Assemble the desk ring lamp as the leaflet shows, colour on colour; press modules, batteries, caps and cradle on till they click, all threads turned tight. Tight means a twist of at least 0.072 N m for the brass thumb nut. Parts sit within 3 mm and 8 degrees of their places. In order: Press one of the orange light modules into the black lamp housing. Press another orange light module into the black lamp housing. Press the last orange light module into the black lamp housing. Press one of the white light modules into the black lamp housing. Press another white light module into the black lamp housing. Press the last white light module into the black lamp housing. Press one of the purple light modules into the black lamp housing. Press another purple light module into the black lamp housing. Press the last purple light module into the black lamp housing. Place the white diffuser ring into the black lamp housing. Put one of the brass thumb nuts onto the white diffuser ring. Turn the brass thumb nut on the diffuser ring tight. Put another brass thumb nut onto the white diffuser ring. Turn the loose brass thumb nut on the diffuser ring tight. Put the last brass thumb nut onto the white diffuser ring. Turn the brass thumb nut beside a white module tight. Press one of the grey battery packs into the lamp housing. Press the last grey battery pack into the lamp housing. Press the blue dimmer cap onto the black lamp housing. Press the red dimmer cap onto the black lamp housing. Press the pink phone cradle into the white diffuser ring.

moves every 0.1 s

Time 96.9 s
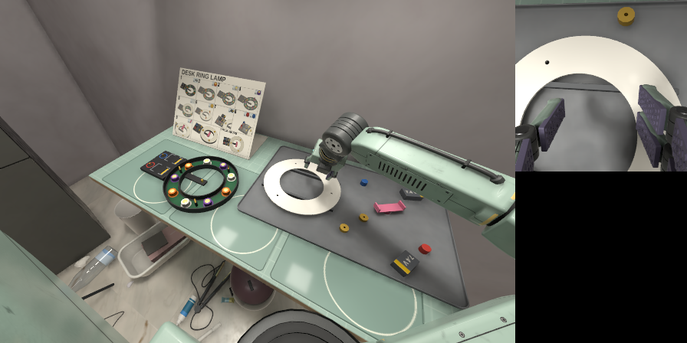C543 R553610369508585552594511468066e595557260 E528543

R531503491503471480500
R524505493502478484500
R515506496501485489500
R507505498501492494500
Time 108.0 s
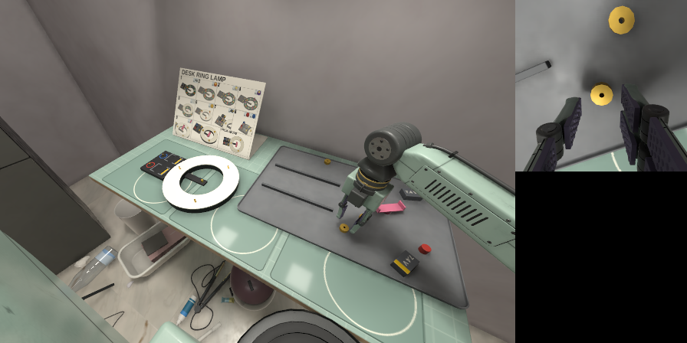C543 R563617325500600500567500426036e598569244 E528543

R500519500500485500500e501510500
R500521500500491500500
R500518500500497500476
R500511500
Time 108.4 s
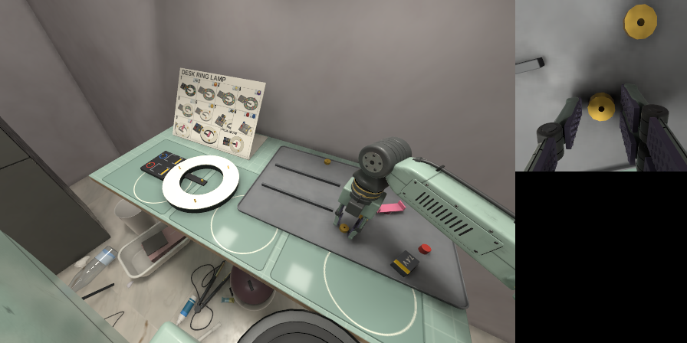C543 R563625325500600499575500434033e599573243 E528543

R500504500
hold
hold
hold
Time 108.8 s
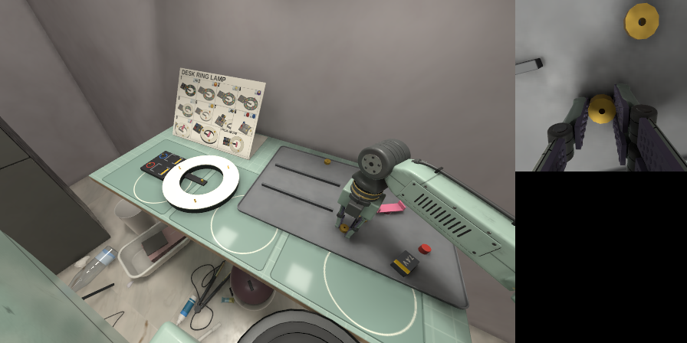C543 R563625325500600500575500434023e599574243 E528543

hold
hold
R500498500
R499489500
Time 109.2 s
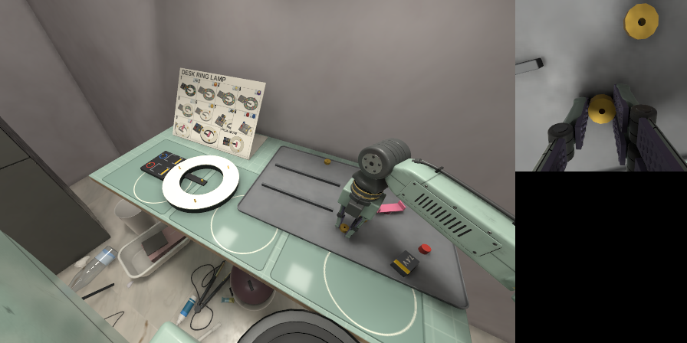C543 R563624325500600500575500434022e599574243 E528543

R496478501500499500500
R484470503500493500500e498482511
R471467505500487500500
R457477508500482500500
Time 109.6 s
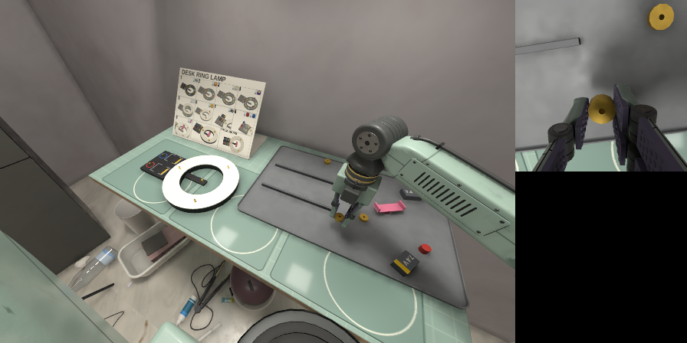C543 R554611327500600500583500444022e598567248 E528543

R447489510500478500500e495491540
R443498511500476500500e492493546
R442499511500475500500e488494550
R443500511500476501500e485498551
